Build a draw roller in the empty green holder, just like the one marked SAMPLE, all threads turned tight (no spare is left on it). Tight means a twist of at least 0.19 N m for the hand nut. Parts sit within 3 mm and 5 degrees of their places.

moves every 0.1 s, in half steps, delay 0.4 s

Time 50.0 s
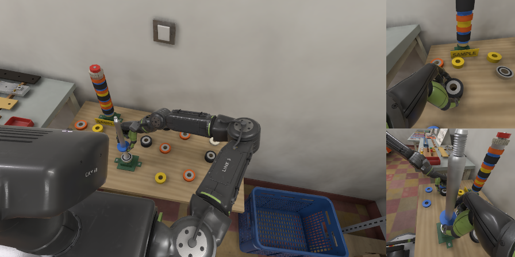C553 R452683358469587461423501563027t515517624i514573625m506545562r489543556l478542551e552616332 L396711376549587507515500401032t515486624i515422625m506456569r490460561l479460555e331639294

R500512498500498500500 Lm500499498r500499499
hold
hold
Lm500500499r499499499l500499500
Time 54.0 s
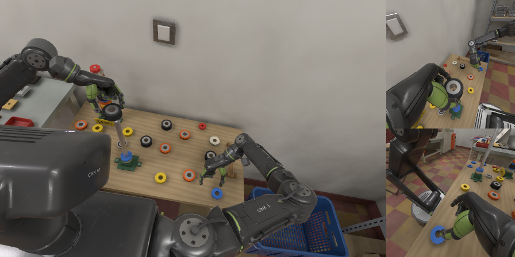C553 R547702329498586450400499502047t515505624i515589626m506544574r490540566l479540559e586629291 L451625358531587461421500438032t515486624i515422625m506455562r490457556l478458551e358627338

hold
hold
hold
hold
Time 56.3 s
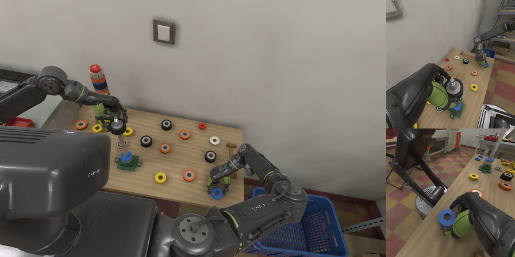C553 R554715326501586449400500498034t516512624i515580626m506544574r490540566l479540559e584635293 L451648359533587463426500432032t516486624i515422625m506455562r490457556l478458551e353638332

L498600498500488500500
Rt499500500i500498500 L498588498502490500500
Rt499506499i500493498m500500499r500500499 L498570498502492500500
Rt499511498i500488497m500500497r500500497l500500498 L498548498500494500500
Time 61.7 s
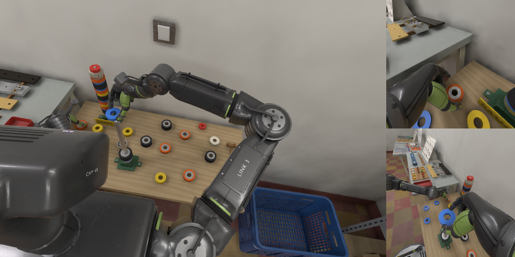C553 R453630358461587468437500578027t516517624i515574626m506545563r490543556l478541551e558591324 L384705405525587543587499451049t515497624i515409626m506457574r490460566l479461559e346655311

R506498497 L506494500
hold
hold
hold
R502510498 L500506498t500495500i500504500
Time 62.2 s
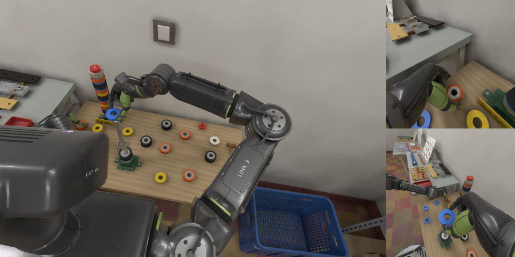C553 R453630358461587469437500578027t516517624i515574626m506545563r490543556l478541551e558591323 L384705405525586544587499451049t515497624i515409626m506457574r490460566l479461559e346655312

R502524500500502500500 L500516496
R502536500500504500500 L502528496
R502542498500504500500 L502532496t500496500i500504500
R502554496500506500500 L502528496t500496500i500504500
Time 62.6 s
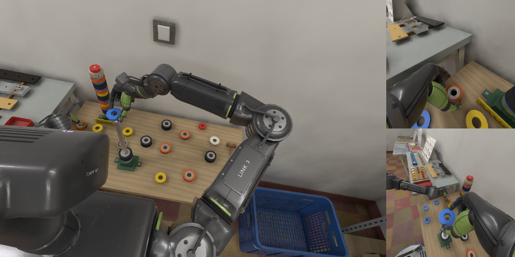C553 R453630358461587469437500578027t516517624i515574626m506545563r490543556l478541551e558591323 L384704405525586544587499451049t515497624i515410626m506457574r490460566l479461559e346654312

R502566496500510500500e500510504 L500518498t500496500i500504500
R502584496500512500500e498510506 Lt500496500i500504500
R502598496502514500500 Lt500496500i500504500
R502606496502514500500 Li500504500
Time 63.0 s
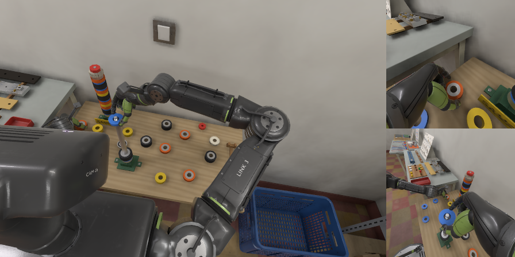C553 R453639359460587469440500580027t516517624i515574626m506545563r490543556l478541551e559593324 L384711405525587543587499451040t515491624i515415626m506457574r490460566l479461559e347657312

R502608496500514500500 Lt500497500i500505500
R502608496500514500500 Lt500498500i500503500
R502604496502514500500 Lt501493499i501507499m500500498r500500499l500500499
R504590496502512500500 Lt501487498i501512498m500500497r500500497l500500497
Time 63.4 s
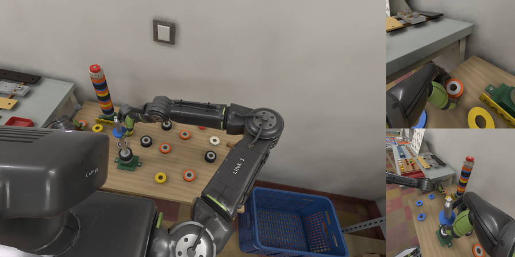C553 R453658358458587473447500585027t516517624i515574626m506545563r490543556l478541551e558597326 L384713405525587544587499451034t515487624i515420626m506457574r490460566l479461559e348658312

R504574498502510500500 Lt501485498i502514498m500500497
R502552498 Lt501484498i502515498m500500497r500500497l501500497
R502530498500504500500 Lm500500497r500500497l501499498
R502512498 Li501515498m500500497l501499498
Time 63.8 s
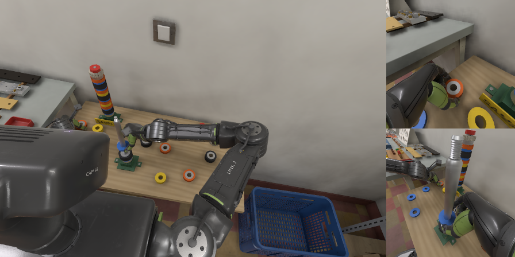C553 R453682358455587477456501590027t516517624i515574626m506545563r490543556l478541551e557614329 L384713405525587543587499451032t515487624i515421625m506457573r490460565l479461559e348658312

R502502498 Lm500500497r500500497l500500498
hold
Lm500500497r500499497l500500498
hold
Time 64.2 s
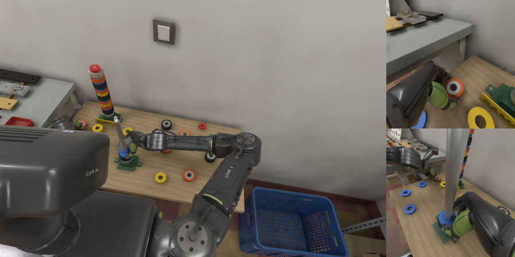C553 R454692358454587479459501591027t516517624i515574626m506545563r490543556l478541551e557627328 L384713405525587544587499451031t515486624i516422625m506457569r490460561l479460555e348658312

Lm500500497r500499498l500499498
Rt501511499i501488498
Rt500504500i500496500 L502486498500502500500
Rt500499500i500501500 L504470496500504500500m500499499r500499499l500499499
Rt500497500i500503500 L511444491500510500500
R504498498t500495500i500505500 L519424486500518500500
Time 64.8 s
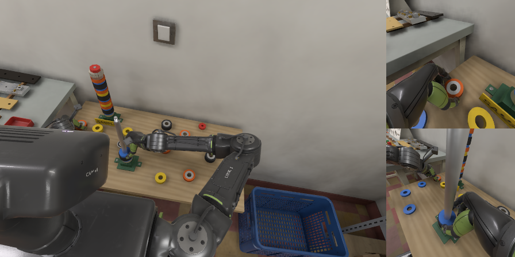C553 R454692358454587479459500591027t516517624i515574626m506545563r490543556l478541551e557627328 L384713405525587544587499451031t515486624i515422625m506456564r490459557l478459552e348658312

R512496501t500488500i501514500m500499505r500498504l500500503 L530410478500524500500m500499500r499498499e468454493
R524494504t499492500i500511500m500498507l500499503 L539406471500530500500e468450493
R546494506500504500500m500498507r500498507l501498506e527478484 L547406468500534500500e473454492
R564496503500508500500i500500499m500500506r500500504l501499504 L551410466500536500500e477458492
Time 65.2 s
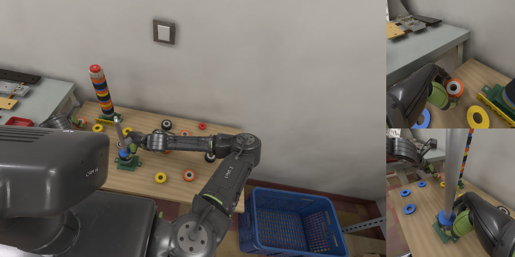C553 R454692358454587479459501591031t516515624i515577626m506545563r490543556l478541551e557627328 L386705404527587542585499447032t515486624i515422625m506456563r490458556l478458551e346655311

R575500488500514500500m500500505r500500504l500500503 L553412464500538500500e480460494
R577508470502520500500l500500502 L555416462500538500500e484464497
R576516450502526500500r500500502 L555416462500538498500
R576524436500532500500r500500502 L555416464500538498500
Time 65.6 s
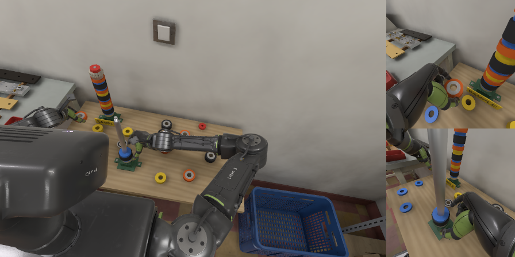C553 R461691359454587480461501592045t515506624i515588626m506543570r490541561l478540556e561625326 L395685397536587535570500429032t515486624i515422625m506455563r490457556l478458551e340646310

R572532436500532500500l500500501 L555420464500538500500
R565538441500526500500r500499501 L555420462500538500500
R554542456500520500500 L555422462500538500500
R539542471500514500500 L557422463500538500500
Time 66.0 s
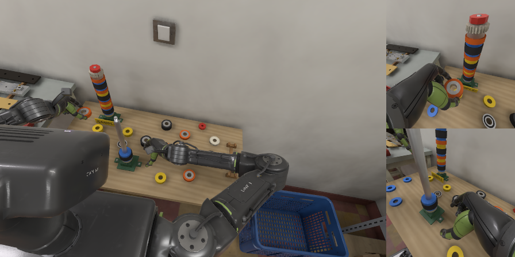C553 R477694351452587489477500597044t515506624i515587625m506543574r490541564l478540558e574629312 L406667389544587524547500412032t515486624i515422625m506455563r490457556l478458551e336637309

R524534482 L559424463500538498500
R515522491500502500500l501499501e505500490 L559426463500538498500
R506508497e502496500 L561430461500538500500
R502500498 L564434457500538500500
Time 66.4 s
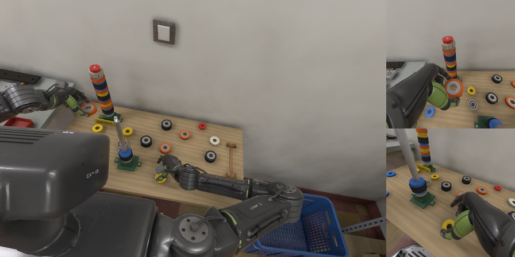C553 R490702341450587498496500600044t515506624i515587625m506543574r490540566l478540559e583637293 L418651380548587511521500402032t515486624i515422625m506455563r490457556l478458551e337633312

L568442453498536500500
L572452452498534500500e542482554
L568468455500530498500e542490546
L557482461500524498500e535494535
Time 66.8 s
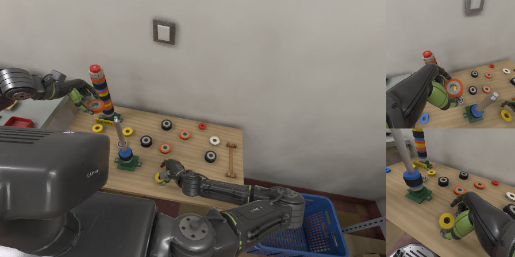C553 R492706339450587499498500600044t515506624i515587625m506543574r490540566l479539560e585638290 L432636371549587497492500400032t515486624i515422625m506455563r490457556l478458551e342631321

L539494469500516500500e526500524
L524498480500510500500
L511500489
L502498496
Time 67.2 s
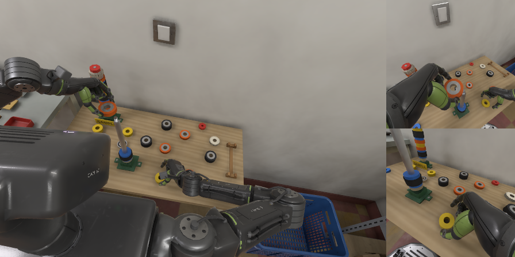C553 R493707339450587499497500600044t515506624i515587625m506543574r490540566l479539560e585638290 L446627361547587484469500405032t515486624i515422625m506455563r490457556l478458551e351628333

hold
hold
hold
hold
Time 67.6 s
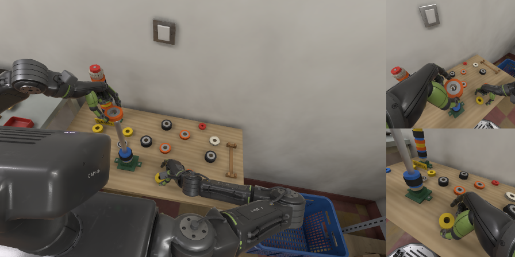C553 R493706339450587499497500600044t515506624i515587625m506543574r490540566l479539560e585638290 L451627357546587481463500407032t515486624i515422625m506455563r490457556l478458551e355628336

R498498500 L496500498
R496498500
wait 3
R500506498t500504500i500494500 L500508500
R500516498 L502520502500502500500
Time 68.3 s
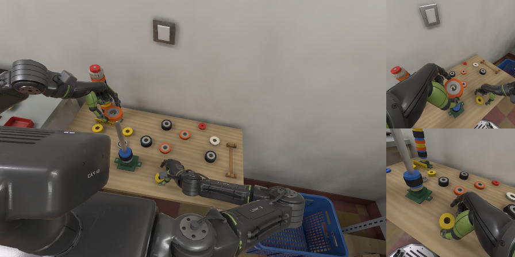C553 R492706339450587499497500600044t515506624i515587625m506543574r490540566l479539560e584638290 L451627357546587481463500407032t515486624i515422625m506455563r490457556l478458551e355628336

R500528498t500504500i500494500 L502532502500504500500
R500534500t500504500i500495500 L500540502500504500500
R500528498t500504500i500495500 L498552498500506500500
R500518498i500495500 L498562498502508498500
Rt501504500i500495500 L500580498502512498500
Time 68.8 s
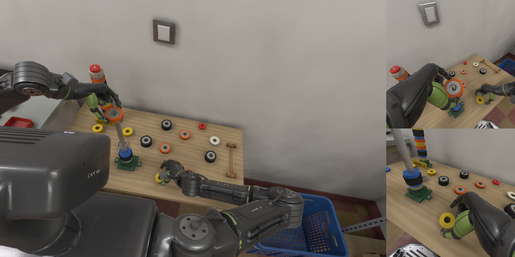C553 R492708339450587499497500600039t515508624i515583625m506543574r490540566l479539560e584640290 L451630358546587481462500407032t515486624i515422625m506455563r490457556l478458551e355629335

Rt501504500i500496500 L500596500500514500500
Rt500504500i500496500 L500604502500514500500
Ri500497500l500500499 L500606500500514500500
Rt500508499i501492499m500500498r500500498l500500498 L500606500500514500500
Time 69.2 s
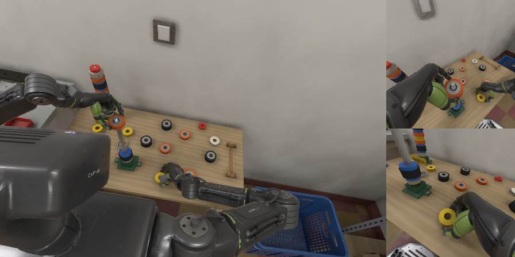C553 R492715339450587499497500600032t515513624i515577625m506543574r490540566l479539560e583643290 L451641358545587479458500409032t515486624i515422625m506455563r490457556l478458551e352636331

Rt501514498i502487498m500500497r500500497l501500497 L500602500500512500500
Rm500500497 L500588500502510500500
Rt501516498i501485497m500500497r500500497l501501497 L500572498502508500500
Rm500500497r500500497 L500548498500506500500
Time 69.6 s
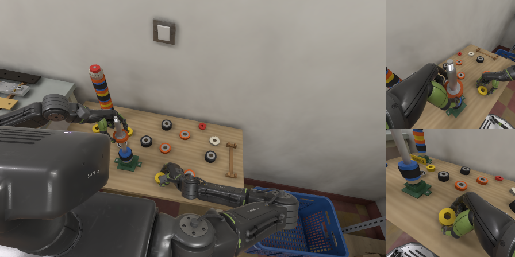C553 R492715339450587499497500600029t515514625i515574625m506543574r490540566l479539560e583643290 L451663359542587474448500414032t515486624i515422625m506455563r490457556l478458551e350646324

Rm500500497l500500498 L500528500
Ri502485497m500500497r500500497l500500498 L500512500
L498502498502500500500
Rm500500497r500501497l500501498
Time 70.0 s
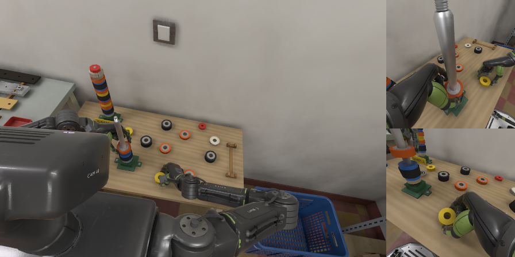C553 R492715339450587499497500600027t515516624i516573625m506543570r490540563l479539557e583643290 L451683359540587471441500419032t515486624i515422625m506455563r490457556l478458551e350653319

hold
hold
R498486498m500501498r499501499l500501499 Lt501492499i501508499
R498470498500498500500 Lt499500500i500501500
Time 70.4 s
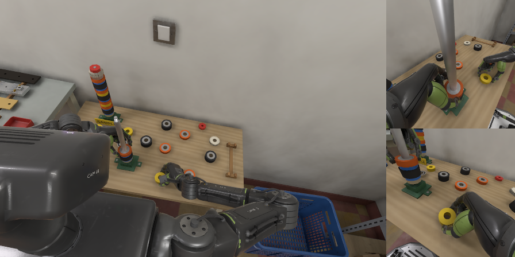C553 R492715339450587499497500600027t515516624i515573625m506544567r491540559l479539554e583643290 L451687359540587470440500420032t515486624i515422625m506455563r490457556l478458551e350654318

R496446500500494500500 Lt500502500i500498500
R492424503500492500500m500501499r500501499l500501499e509452513 L498498500t500504500i500496500
R485406507500488500500e508442519 L490496505t500509500i500490500m500501503r500501502l500501501
R479398510500484500500e504440522 L477496512m500501507r501504504l501503503
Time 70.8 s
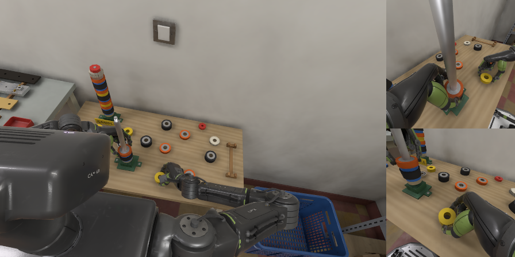C553 R492713339450587499497500600027t515516624i515573625m506544564r490541557l479541552e583643290 L451687359539587470440500420033t516486624i515422625m506455563r490457556l478458551e350654318

R473396510500482500500e500436528 L454496516500498500500t500505500m500502508r500501505l500501504
R471396512500480500500e495430532 L435496513500494500500i500499500m500501507r500501503l501501503e460464471
R469396511500480500500 L422504496500490500500r500499505l500499504e446456451
R467396513500478500500 L418514473502486500500m500500503l501501504
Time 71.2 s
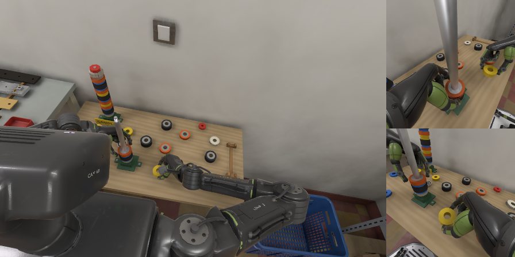C553 R490696340450587495490500599028t515516624i515573625m506545563r490542556l478542551e585634292 L450687360539587470440500420043t515493624i515414626m506455565r490457557l478459551e350654318

R467396513498478500500 L416524453500482500500l501501504
R467396513498478500500 L417528441500480498500r500500502
R467398515500478500500 L419536441500480500500l500500501
R464400517500478502500e472438526 L426542446498482500500r500501501
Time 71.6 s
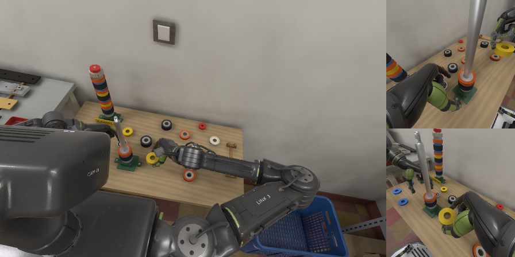C553 R484674343452587488476500597028t515516624i515573625m506545563r490542556l478542551e584619298 L435688361541587473445500417046t515496624i515411626m506457573r490459562l478460556e341647312

R460402519498478502500 L439546459498488500500r500501501
R454406520498478500500 L454546472500492500500
R444416523500478500500 L471536484500494500500
R438430527500478502500 L485522493
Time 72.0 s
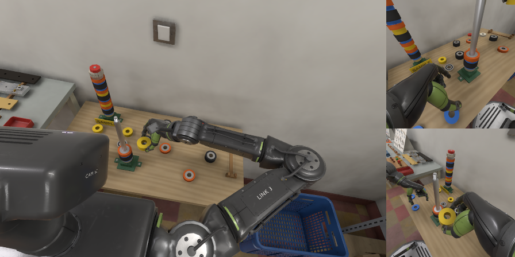C553 R477652347455587480460500592028t515516624i515573625m506545563r490542556l478542551e580605304 L417695350545587479458500409046t515496624i515411626m506457574r490459565l479461559e329632295

R438454527500482502500 L494510498
R442478525500488502500 L500502498
R458492517500492502500e459494531
R475498510
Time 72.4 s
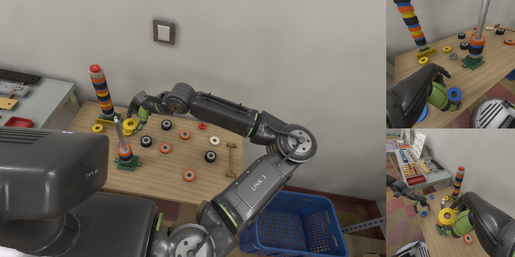C553 R466633352459587473445500584028t515516624i515573625m506545563r490542556l478542551e571595313 L409704345547587482463500407046t515496624i515411626m506457574r490460566l479461559e327625289

hold
R500500498
hold
hold
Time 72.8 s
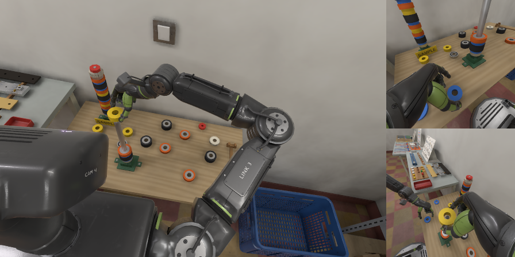C553 R454629357461586468438501578028t515516624i515573625m506545563r490542556l478542551e560593323 L408705345546587481463500407046t515496624i515411626m506457574r490460566l479461559e327625289

hold
hold
R504498496 L504498498
hold
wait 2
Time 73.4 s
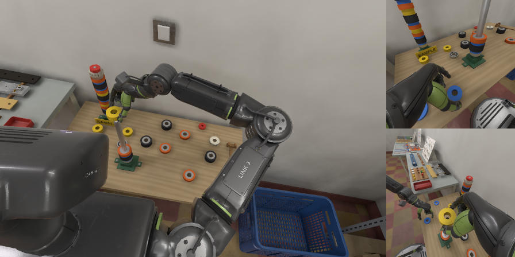C553 R454629358461586469438500579028t515516624i515573625m506545563r490542556l478542551e559592323 L408705345546587481463500407046t515496624i515411626m506457574r490460566l479461559e327625289

R500504502
R498512506
R498526504500502500500
R500536500500504500500
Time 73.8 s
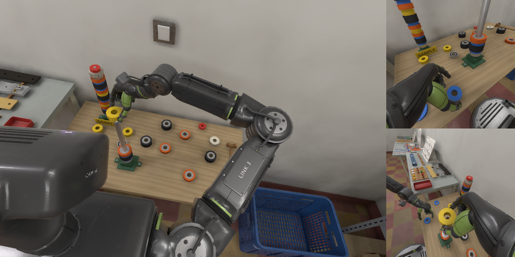C553 R454629358461586469438500579028t515516624i515573625m506545563r490542556l478542551e559592323 L408705345546587482463500407046t515496624i515411626m506457574r490460566l479461559e327625289

R502546496500506500500
R504556496500508500500
R504572496502512500500e502510502
R502590496502516500500t501515497i501485497r500501499e498514506
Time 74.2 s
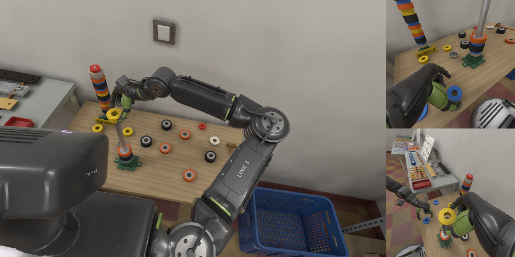C553 R453633359460586469439500579028t515516624i515573625m506545563r490542556l478542551e559594324 L408705345546587481463500407046t515496624i515411626m506457574r490460566l479461559e327625289

R502600496500516500500t501513497i501487497e493526511
R502604494500514500500e493550515
R500604494500514500500e495568516
R500602494500514500500e499580512
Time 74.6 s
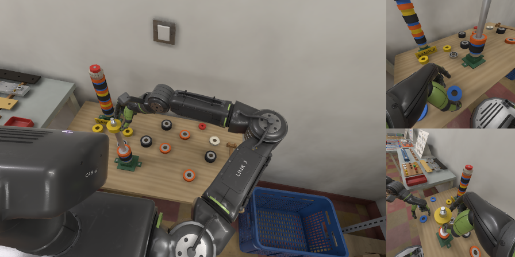C553 R454648359458587473445500583020t515521624i516568625m506545563r490542556l478542551e559597325 L408705345546587482463500407046t515496624i515411626m506457574r490460566l479461559e327625289

R499588494500512500500t504513498
R497572494502510500500
R497552494502508500500
R495530494
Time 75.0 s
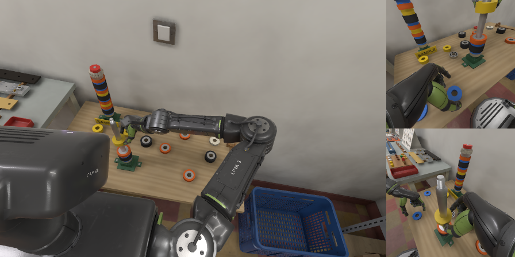C553 R454670358456587477454501589020t513521624i515568625m506545562r490543556l478542551e558606327 L408705345546587481463500407046t515496624i515411626m506457574r490460566l479461559e327625289

R495514494
hold
Rt506513498
hold
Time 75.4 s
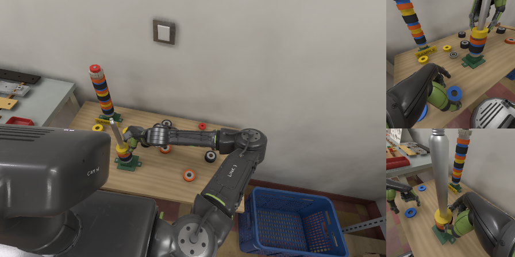C553 R455684358454587481460500592020t512521624i515568625m506545562r490543556l478542551e558621328 L409705345546587481463500407046t515496624i515411626m506457574r490460566l479461559e327625290

Rt505510499i502490498
R496500496t501503500i500497500
R500498496500500500500t500499500i500501500
R500498498t500497500i500503500
R502498498t500495500i500504500
R512496503t501483500i500519500m500499505r500498504l501498502
R525494508t502482500i501524499m500498507r500499503l500499503
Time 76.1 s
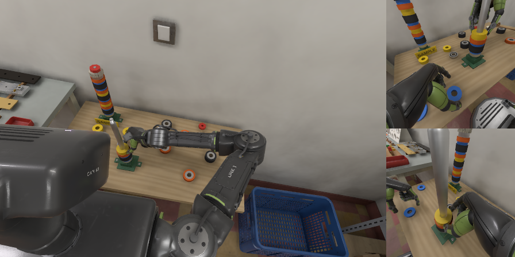C553 R455685358454587481461500592021t513521624i515568625m506545562r490543556l478542551e559623327 L409705345546587482463500407046t515496624i515411626m506457574r490460566l479461559e327625290

R545496520500504500500t502488500i501516500m500498507r500498507l501498506
R564498527500508500500i501504500m500500506r500499504l500499504e536476475
R577510535500514500500t501500500m500500505e537486471
R583522541500522500500r500500502l500500502
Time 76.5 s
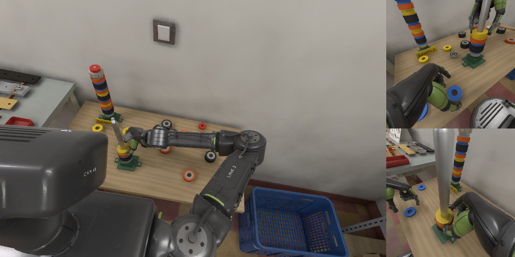C553 R455685358455587481460500592031t512514624i514576625m506545564r490542556l478542551e559622327 L408705345546587482463500407046t515496624i515411626m506457574r490460566l479461559e327625289

R585534541500528500500
R581542541500530500500r500500502
R575550538500530500500r500500502l500500501
R567554536500526500500l500500501
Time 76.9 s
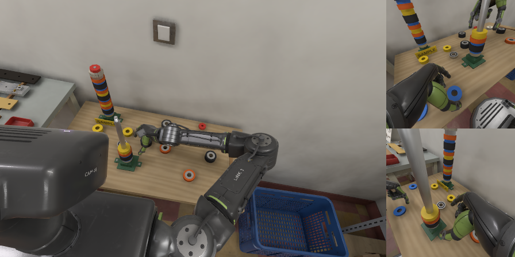C553 R468686364454587483466500594050t515502624i515591625m506544572r490540562l478540557e566619322 L408705345546587482463500407046t515496624i515411626m506457574r490460566l479461559e327625290

R552554526502518500500
R539548519502512500500r500500501
R523534510500508500500
R514520505e498508500
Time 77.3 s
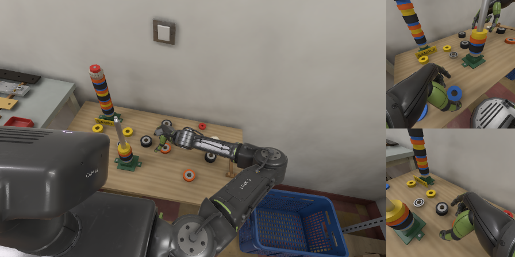C553 R485695374451587493487500599049t515502624i515591625m506543574r490540565l478540558e573626314 L408705345546587482463500407046t515496624i515411626m506457574r490460566l479461559e327625289

Re498502502
R502500500
hold
hold
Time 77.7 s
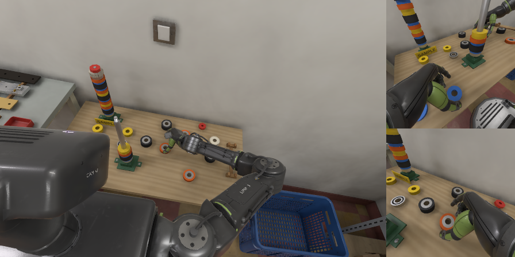C553 R494706378450587498497500600049t515502624i515591625m506543574r490540566l478540559e574633311 L408705345546587482463500407046t515496624i515411626m506457574r490460566l479461559e327625289

R500498498
hold
hold
R498498498
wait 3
R502504500t500506500i500494500
